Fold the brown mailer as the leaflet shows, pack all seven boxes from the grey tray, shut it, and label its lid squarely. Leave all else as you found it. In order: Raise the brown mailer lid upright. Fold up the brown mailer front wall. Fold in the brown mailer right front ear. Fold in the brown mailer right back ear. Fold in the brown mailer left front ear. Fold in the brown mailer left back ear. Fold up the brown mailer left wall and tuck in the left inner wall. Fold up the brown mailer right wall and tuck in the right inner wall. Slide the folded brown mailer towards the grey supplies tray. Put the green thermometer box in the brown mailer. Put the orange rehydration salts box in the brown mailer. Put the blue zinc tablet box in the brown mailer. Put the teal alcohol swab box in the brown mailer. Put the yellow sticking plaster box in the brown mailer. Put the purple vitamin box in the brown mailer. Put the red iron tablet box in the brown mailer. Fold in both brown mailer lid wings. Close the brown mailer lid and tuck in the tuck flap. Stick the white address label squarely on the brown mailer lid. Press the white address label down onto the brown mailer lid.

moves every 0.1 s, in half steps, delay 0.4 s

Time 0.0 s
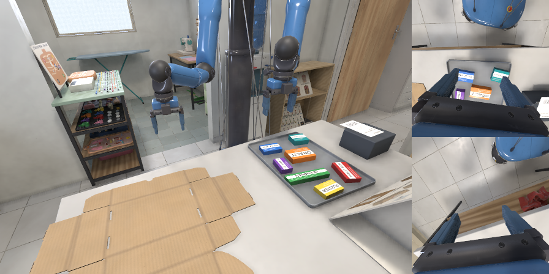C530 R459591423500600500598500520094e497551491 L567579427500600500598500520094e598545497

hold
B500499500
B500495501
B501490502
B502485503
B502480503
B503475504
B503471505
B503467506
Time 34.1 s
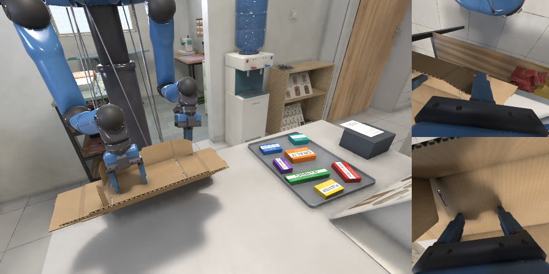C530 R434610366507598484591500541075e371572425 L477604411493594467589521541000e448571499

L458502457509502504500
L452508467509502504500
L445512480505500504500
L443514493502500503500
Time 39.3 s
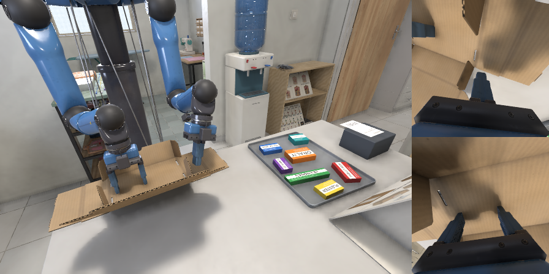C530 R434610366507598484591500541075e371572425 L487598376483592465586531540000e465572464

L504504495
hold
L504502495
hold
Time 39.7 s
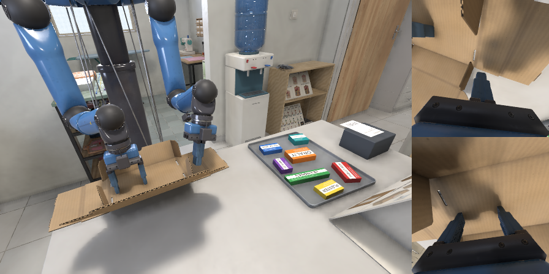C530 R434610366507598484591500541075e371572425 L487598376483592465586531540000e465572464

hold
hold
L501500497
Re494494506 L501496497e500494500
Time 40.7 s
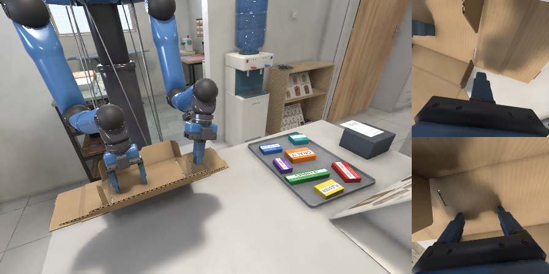C530 R434610366507598484591500541075e371569426 L488596376483592465586531540000e465569463

Re494462506 L501464497e500460500
Re494460506 L501462497e500460500
Re496460505 L503462496e500460500
Re497460502 L503462496e502460499
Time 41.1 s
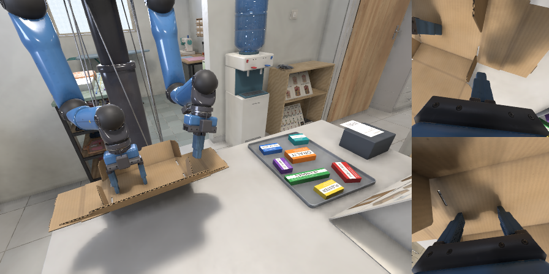C530 R434610366507598484591500541075e370564426 L488590376483592465586531540000e465564463

Re498460501 L503464496e500460500
R500522500e498464501 L503468496e500462500
Re500468500 L503474496e500468500
Re500474500 L503478496e500474500
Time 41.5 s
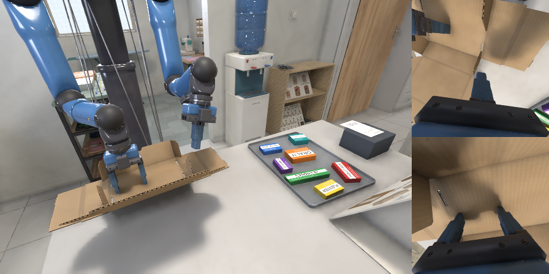C530 R434610366507598484591500541075e369553427 L488580376484592465586530540000e465553463

Re500480500 L503482496e502480499
L503486496e502486499
R500520500 L503492496e502492499
hold
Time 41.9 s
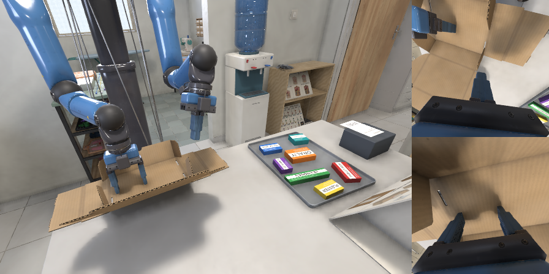C530 R434610366507598484591500541075e369546426 L488573376483592465586530540000e465546463

hold
L518522533496500509500
L536544569494502517500
L542552584493502520500
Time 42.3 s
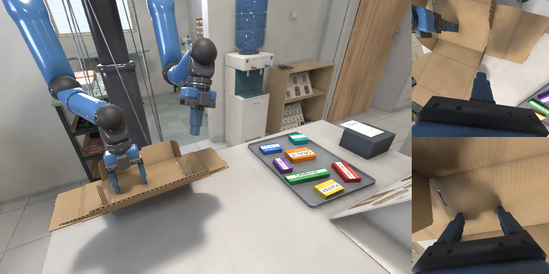C530 R434610366507598484591500541075e370544426 L488570376483592465586531540000e465544463

L541550582491500521500
L540550581493500520500
L540552581493500520500
L540552581493500520500
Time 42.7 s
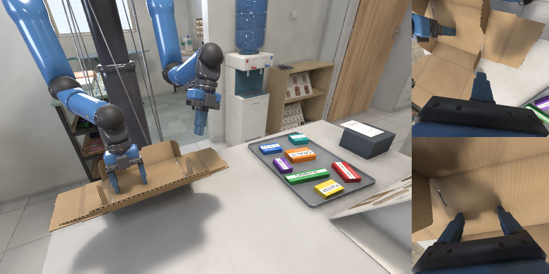C530 R434610366507598484591500541075e370544426 L492576386476589463584539538000e462545472

L540554576493500520500
L536564560486496524500
L531576543477490529500
L522578527475488530500
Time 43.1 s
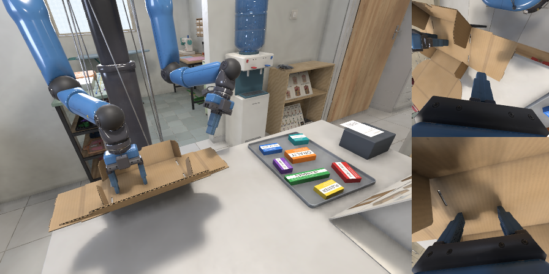C530 R434610366507598484591500541075e370544426 L500585402464583457577552535000e460545477

L518572515478488526500
L505572504479486523500
L479580491481486520500
L451574477487488514500
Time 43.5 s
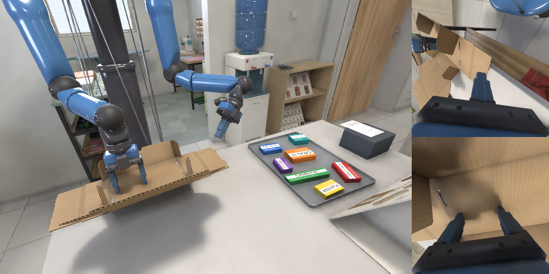C530 R434610366507598484591500541075e370544426 L507599416450568446564571530000e463545476

L425546464493492508500
L410518458498496505500
L407502456500500504500
L421488461500504504500
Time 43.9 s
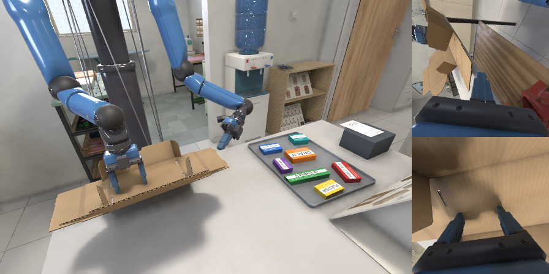C530 R434610366507598484591500541075e370544426 L506618417446545429546587521000e476543474

L453468478503508505500
L483448489506514503500
L486440487510518501500
L481440483512520500500
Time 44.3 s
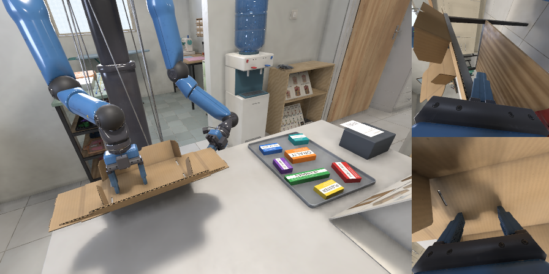C530 R434610366507598484591500541075e370544426 L487621408445541427541589519000e463545476

L474442478512518500500
R497522504 L463450475511514499500
R497522504503496501500 L452460467509508495500
L446474461508504493500
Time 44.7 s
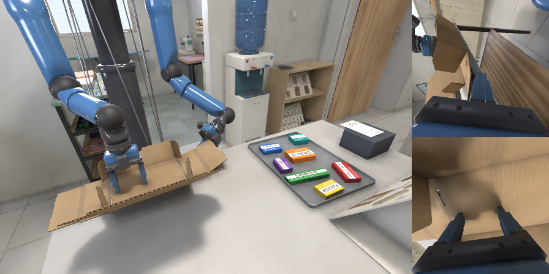C530 R434610366507598483591500541074e370544426 L483611407439543434542589519000e459545478

L446490457505500493500
R496522505 L456498465502498495500
L476498481
L512498498
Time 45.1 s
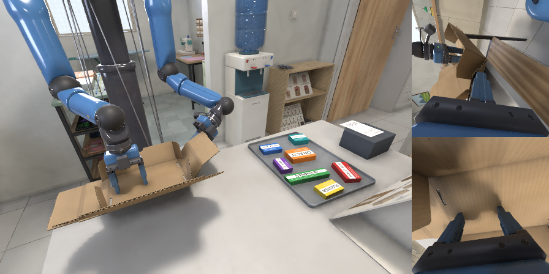C530 R435610365508598483591500541075e370544426 L476600402435549442546586521000e454545481

L559502515498496501500
L595504523497494499521
L606496510495490498500
L607488486494488497540
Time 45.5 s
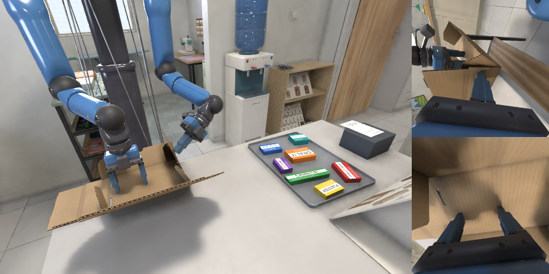C530 R435610365507598484591500541075e370544426 L468599396437553443549584523000e452545484

L605482462493486495540
L589480455493486495540
L547488474496492497532
hold
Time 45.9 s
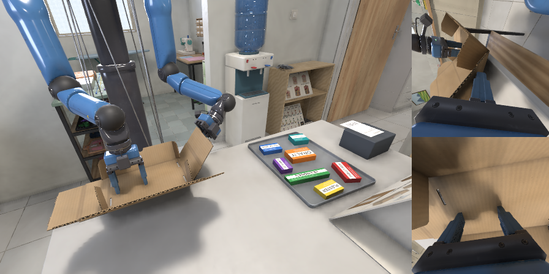C530 R435610365508598484591500541075e370544426 L484599399440551439549584523000e457545479

L502500499
hold
R495512503501500502500
R496488500501504502500
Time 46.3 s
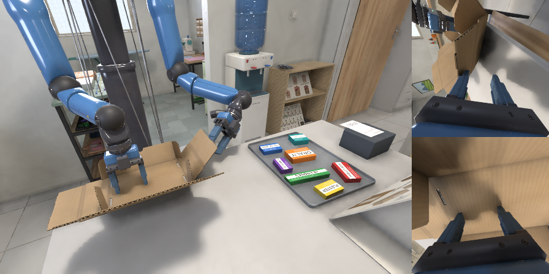C530 R435610365507598484591500541075e370544426 L501595392447549431549584523060e467545473

R494460497501494502507
R493434495503460505500
R488428500504430511514
R488428500505420513500
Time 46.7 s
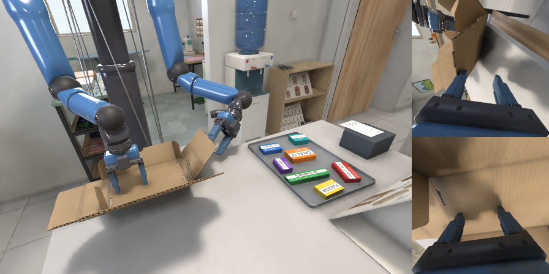C530 R435610365507598484591500541075e370544426 L502595392447550431549584523060e467545473

R486434496505418513505
R481444490505418513500
R475458484507418512500
R467474477509418509500
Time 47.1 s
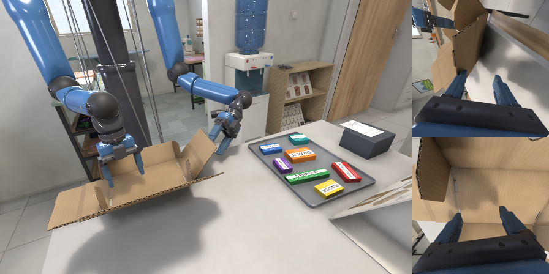C530 R432596365506599488572504569089e370544425 L502595392447550431549584523060e467545473

R459488472513418507500
R455498468513418507500
R461506471509430504500
R480520484504462503500
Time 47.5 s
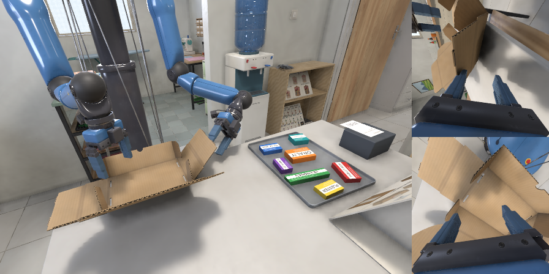C530 R428586363503600495525504597094e372543422 L502595392447550431549584523060e467545473

R494528501501490502500
R493520520501500502500
R490516528501500502464
R497524523495500498500
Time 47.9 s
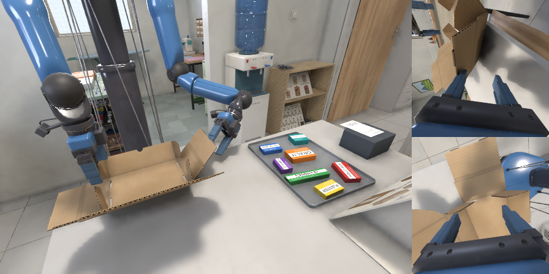C530 R419586356499600505464495593094e373542417 L502595392447550431549584523060e467545473

R504534511491500496460
R508542507496500497460
R508552510504500500460
R512552509504500500460
